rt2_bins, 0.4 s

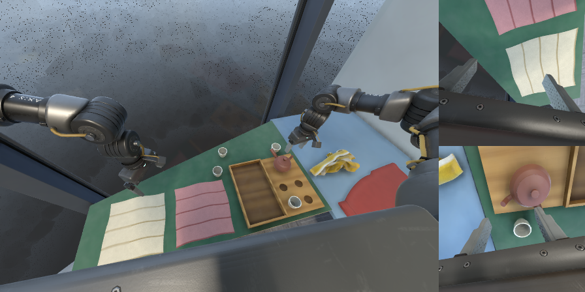R 496 -455 140, 0 1 -100, -17 99 1, 73. L 400 204 222, 0 0 -100, -89 45 0, 110. Base. Camera 124 -13 730, 60 -10 -79, -16 -99 0

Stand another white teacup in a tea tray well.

0 186 144 102 127 128 99 79 128 128 128 128 128 128 0 128 128 128
